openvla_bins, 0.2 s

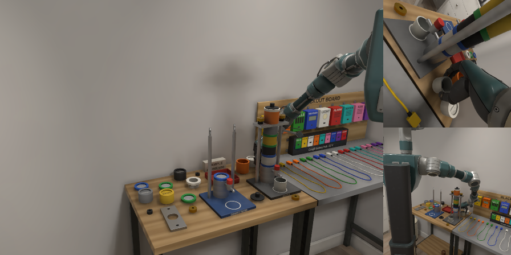R 323 159 1339, -17 87 46, -71 22 -67, 41, tips 16 18 124, 23 73 125, 6 74 125, -10 40 61, -21 40 54. Base. Camera 595, -1 -96 -29

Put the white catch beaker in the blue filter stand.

129 113 125 128 128 128 69 128 128 128 128 128 128 128 128 128 128 128 127 128 128 127 128 128 128
